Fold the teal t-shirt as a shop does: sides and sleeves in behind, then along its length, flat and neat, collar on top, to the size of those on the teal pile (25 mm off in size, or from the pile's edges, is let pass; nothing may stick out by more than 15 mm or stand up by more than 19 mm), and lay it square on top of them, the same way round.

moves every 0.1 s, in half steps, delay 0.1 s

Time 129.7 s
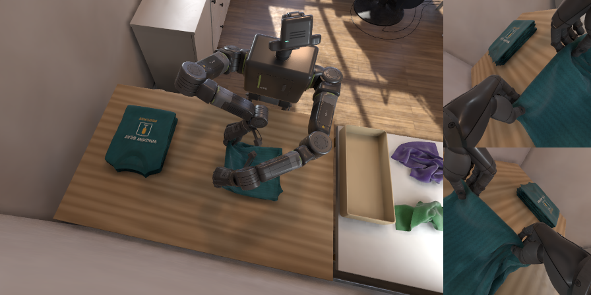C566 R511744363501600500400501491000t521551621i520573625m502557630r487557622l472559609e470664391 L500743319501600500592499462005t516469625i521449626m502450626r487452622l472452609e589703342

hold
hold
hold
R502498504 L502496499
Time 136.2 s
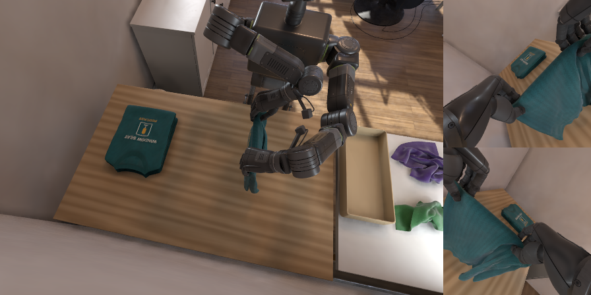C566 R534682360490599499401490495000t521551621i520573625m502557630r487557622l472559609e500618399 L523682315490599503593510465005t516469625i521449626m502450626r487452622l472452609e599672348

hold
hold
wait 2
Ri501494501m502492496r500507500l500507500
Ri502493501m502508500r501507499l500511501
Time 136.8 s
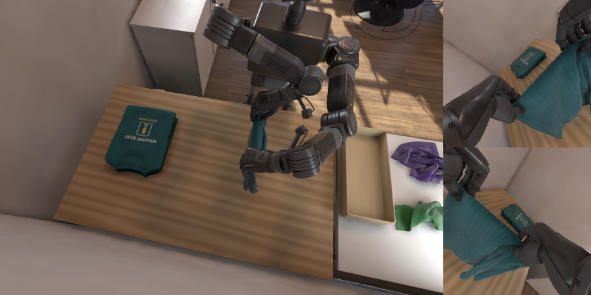C566 R534682360490599499401490495000t521551621i520573625m502557630r487557622l472559609e500618399 L523682315490599503593510465005t516469625i521449626m502450626r487452622l472452609e599672348

Ri502493501r501507499l500512501
Ri501493501m502507499r500508500l501512500
Ri500493501m501507499r500510500l501509499
Rm501507498r499509500 L500496500
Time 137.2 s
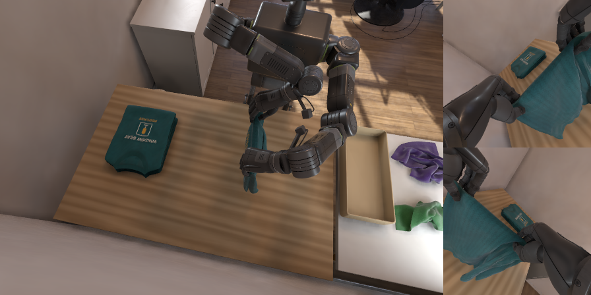C566 R534682360490599500401490495000t522560617i523580628m504571630r488568622l472574610e500618399 L523682315490599503593510465005t516469625i521449626m502450626r487452622l472452609e599672348

Ri500489500m500506498
Ri499487500m500501498r500502500
Rm500497498
Ri499486499m500495497
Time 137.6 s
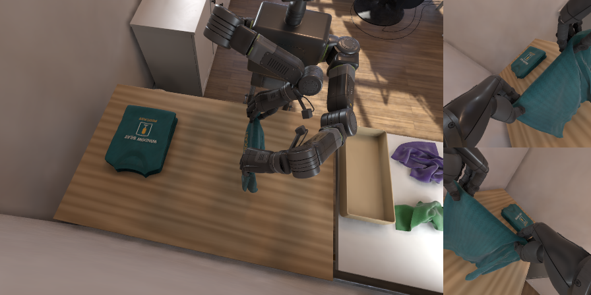C566 R534682360490599500401490495003t521562615i523581629m504580629r487576622l473578609e500618399 L523682315490599503593510465005t516469625i521449626m502450626r487452622l472452609e598671348

Ri499484499
Rm500495498
Ri499485499
hold
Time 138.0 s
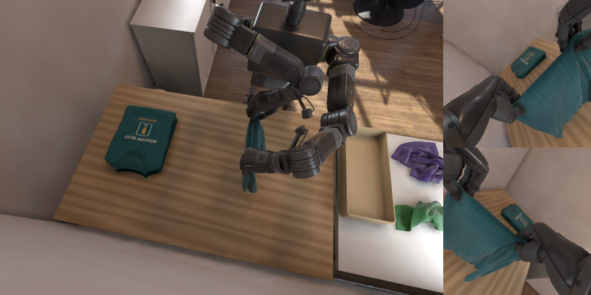C566 R534682360490599500401490495002t521562616i523580629m504578627r488576622l473578609e500618399 L523682315490599503593510465005t516469625i521449626m502450626r487452622l472452609e598671348

hold
hold
hold
hold
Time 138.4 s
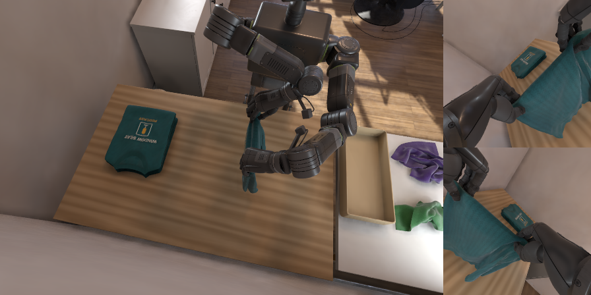C566 R534682360490599500401490495002t521562616i523580629m504578627r488576622l473578609e500618399 L523682315490599503593510465005t516469625i521449626m502450626r487452622l472452609e598671348

hold
hold
hold
hold
hold
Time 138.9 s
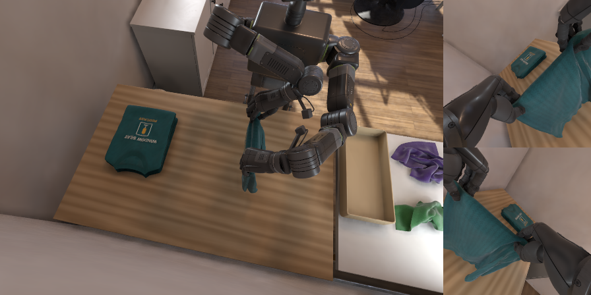C566 R534682360490599500401490495002t521562616i523580629m504578627r488576622l473578609e500618399 L523682315490599503593510465005t516469625i521449626m502450626r487452622l472452609e598671348

hold
R496494505500496500500e498492508 L501492502501498502500
R495492507500490500500e497484515 L503490501501496502500
R493490508500486500500e494480519 L503488501501494502500
R491490509498486501500e494480519 L502488504501494502500
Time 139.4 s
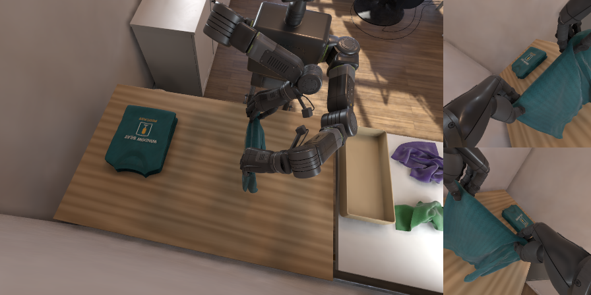C566 R534682360489599499401489492002t521562616i523580629m504578627r488576622l473578609e500616401 L523682315490599504594511467005t516469625i521449626m502450626r487452622l472452609e599672348

R489488510498484501500e491480521 L502488504499494503500
R489488510500482500500e490478523 L503486501499492503500
R487488509500482500500e490476528 L503486501501492502500
R487486509501480502500e485480526 L504486503501490502500
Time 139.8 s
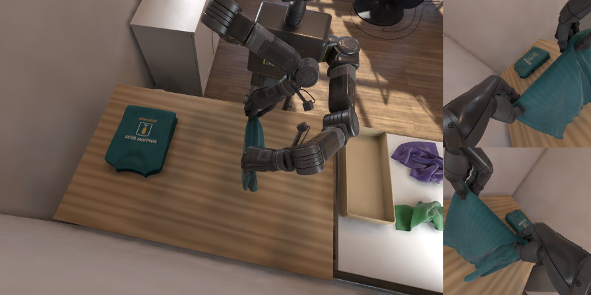C566 R532680361489599498403489480002t521562616i523580629m504578627r488576622l473578609e498612405 L524680315488599503595512471005t516469625i521449626m502450626r487452622l472452609e601672348

R486486512501478502500 L505486504501490502500
R483486511498478501500 L505484504499488503500
R481486512498478501500 L502484504499488503500
R481486512498476501500 L504484503502486504500
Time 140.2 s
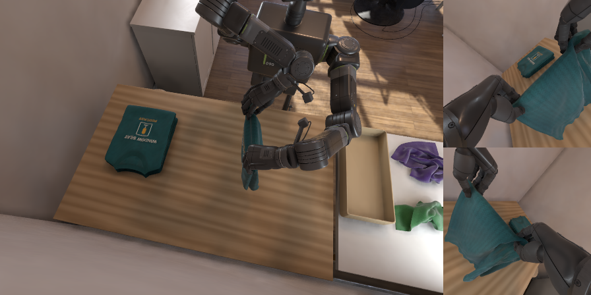C566 R529678363489599496407488465002t521562616i523580629m504578627r488576622l473578609e493608410 L524677316487599503596514478005t515469625i521449626m502450626r487452622l472452609e603673347

R481486510498474501500 L505484504502486504500
R479486511501474502500 L506486506499486503500
R479486511501476502500 L504486507499486503500
R479488511498476501500 L506486506500484504500t505459481
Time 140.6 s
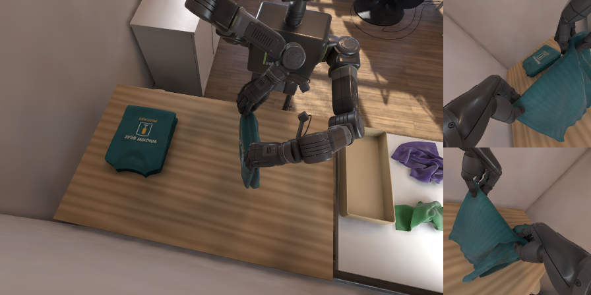C566 R525675364489599493415487449002t521562616i523581629m504577627r488576622l473578609e485608415 L525675316484599502598516487005t515469625i521449626m502450626r487452622l472452609e606674347

R476488510498474501500 L506486506500484504500
R475488509498474501500 L506486506502484504500
R475488509498476501500 L504488507501482502500
R475490509498476501500e453508531 L504488507499482503500
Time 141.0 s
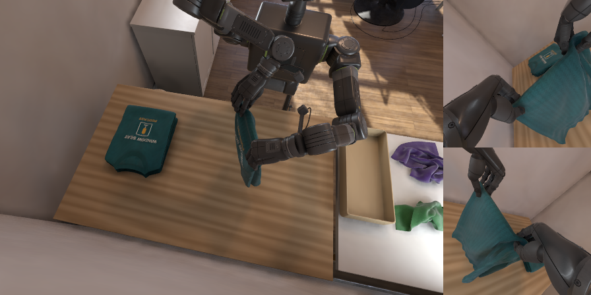C566 R521673366489599491426486434002t521562616i523581629m504577627r488576622l473578609e476609420 L526672318482598500598518498005t515469625i521449626m502450626r487452622l472452609e610676347

R473490510498474501500 L504488507499482503500
R473490510498474501500e443524525 L505488509499482503500
R474490507498476501500e444530523 L505490509499482503500
R473492505498478501500 L505490509500482504500
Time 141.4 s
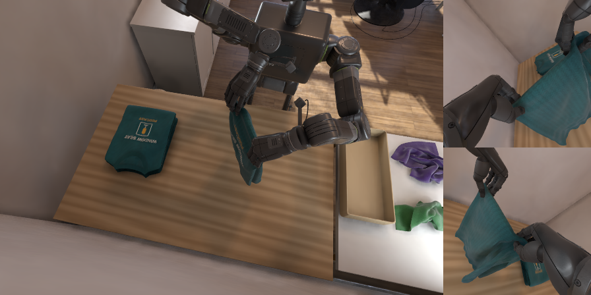C566 R515671367491599488439485422002t521562616i523581629m504577627r488576622l473578609e465612426 L526671319480598497597520510005t515469625i521449626m503450626r487452622l472452609e613677347

R473492505498478501500 L505492509499482503500
R476492506498480501500 L505490509499484503500
R476492506498480501500 L505490509499484503500e513494500
R478494505498482501500 L504492507499484503500
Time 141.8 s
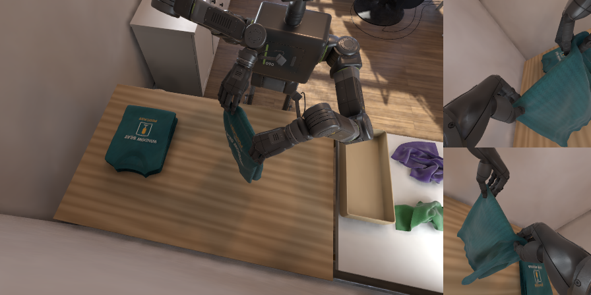C566 R510670367492599486452484414002t521562616i523581629m504577627r488576622l473578609e456617432 L526669321479598495595522522004t515469625i521449626m503450626r487452622l472452609e616678346

R480494504500484500500 L504492507499486503500
R480496501500484500500 L504496507501488502500
R480494501498486501500 L504494507501488502500
R486496503498488501500 L506494506498488501500
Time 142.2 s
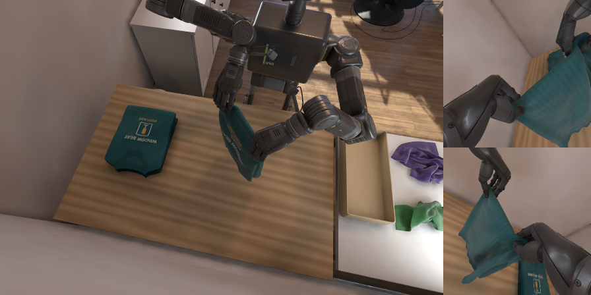C566 R505669367494599484465483408002t521562616i523581629m504577626r488576622l473578609e448623438 L526668323477597492592524532004t515469625i521449626m503450626r487452622l472452609e618677346

R491496505
hold
hold
hold
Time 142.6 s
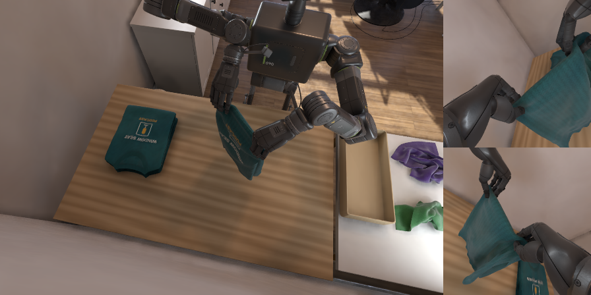C566 R504669367494599484469483407002t521562616i523581629m504577626r488576622l473578609e446625440 L527668324478597491590524535004t515469625i521449626m503450626r487452622l472452609e618677346

hold
hold
hold
hold
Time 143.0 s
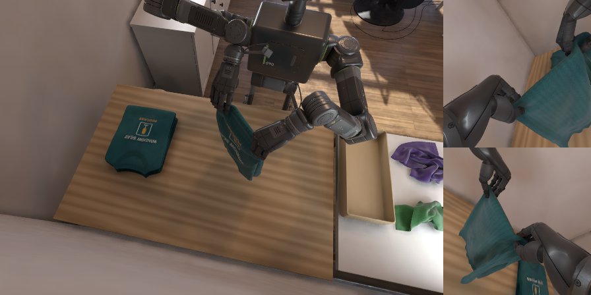C566 R504669367494599484469483407002t521562616i523581629m504577626r488576622l473578609e446625440 L527668324478597491590524535004t515469625i521449626m503450626r487452622l472452609e618677346

hold
hold
hold
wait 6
R490498498498496501500 L499496498500494500500
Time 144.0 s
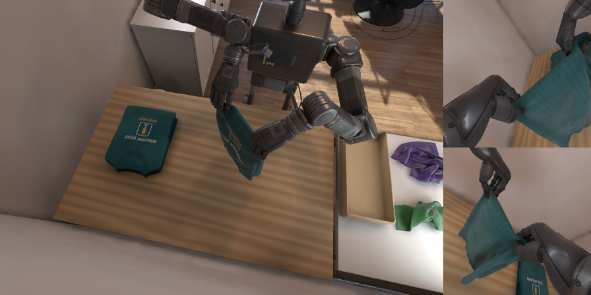C566 R504669367494599484469483407002t521562616i523581629m504577626r488576622l473578609e446625440 L527668324478597491590524535004t515469625i521449626m503450626r487452622l472452609e618677346

R478496493496492502500 L495494498501490502500
R468494492496490500500 L490492498499488503500
R466494491496490500500 L487492498499486503500
R462494488496488500500 L486492499499484503500
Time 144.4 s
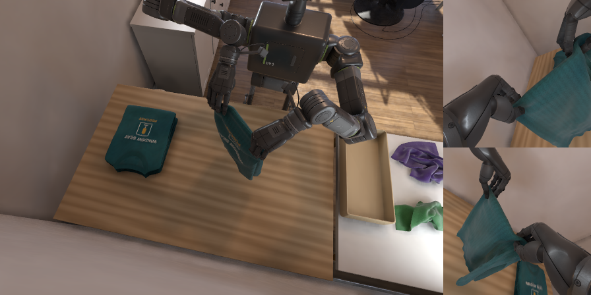C566 R500668366495598482473481405002t521562616i523581629m504577626r488576622l473578609e443628442 L525668323477597490588525540004t515469625i521449626m503450626r487452622l472452609e617677346

R461494487496488500500 L487492498497482504500
R458494484495488503500 L485492497496482502500
R454494481495488503500 L482492496498482501500
R451494481494488501500 L481492494499480503500
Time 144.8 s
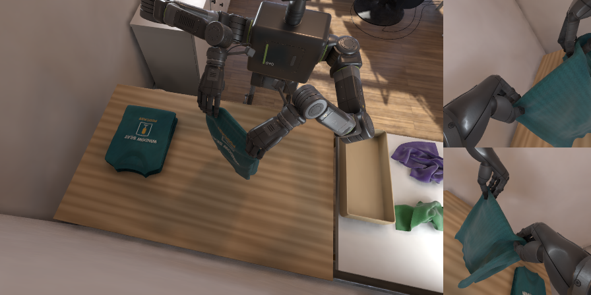C566 R491668362496598478483478404002t521562616i523581629m504577626r488576622l473578609e437637448 L520666323477596485582527551004t514469625i521449626m503450626r487452622l472452609e613675346

R450496479494488501500 L478492493497480504500
R452496478494488501500 L477492494497480504500
R451496476494488501500e486526525 L476494493497480504500
R450496474491490500500e491522521 L476496493497482504500
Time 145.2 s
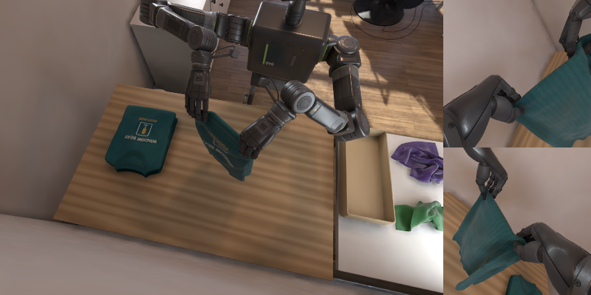C566 R482667357498597475491475404002t521562615i523581629m504577626r488576622l473578609e434642452 L516666322477596481574529560004t514469625i521449626m503450626r487452622l472452609e609673347

R450498474491492500500 L475496491496482502500
R451498476494492501500 L475496491496482502500
R450498474494494501500 L472496490497482504500
R452498473494496501500 L474496489497484504500
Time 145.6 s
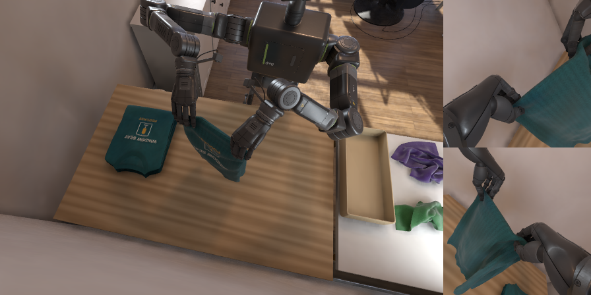C566 R472667351500596471498471404002t521562615i523581629m504577626r488576622l473578609e433646455 L509666320478595477566532568004t514469625i521449626m503450626r487452622l472452609e602671348

R455500474494496501500 L474496489496484502500
R457498475494496501500 L477496490496484502500
R458498477494498501500 L477496490496486502500
R462498479494498501500 L477496490496488502500
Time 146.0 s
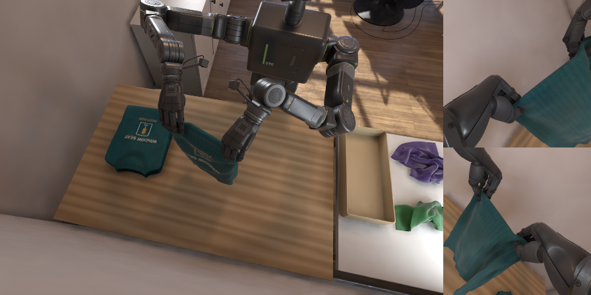C566 R463668345501595468502467405002t521562615i523581629m503577626r488576622l473578609e432649454 L502665317480594473557534575004t514469625i521449626m503450626r487452622l472452609e595669349

R465498480 L479496491497488504500
R467498481496500500500 L481496490497490504500
R470498482 L483496489496490502500
R474498485496502500500 L486496491498492501500e481480508
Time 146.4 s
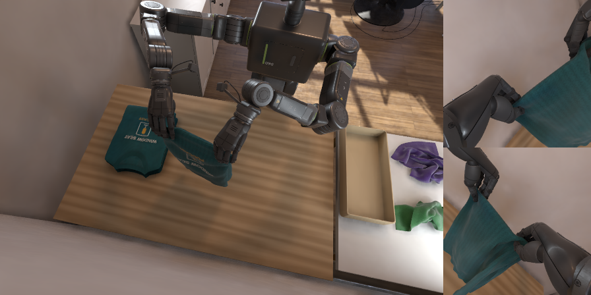C566 R456668340502594465503465406002t521562615i523581629m503577626r488576622l473578609e432650453 L497665315480593470551536578004t514469625i521449626m503450626r487452622l472452609e589667351

R478496489 L489496492498494501500e489478506
R486496494 L495496496498496501500
R493498499
hold
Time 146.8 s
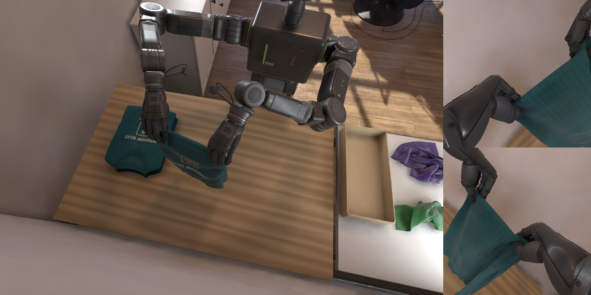C566 R452668337502593463503463407002t521562615i523581629m503577626r488576622l473578609e432650451 L493665314481593468548537580004t514469625i521449626m503450626r487452622l472452609e586664353

hold
hold
hold
hold
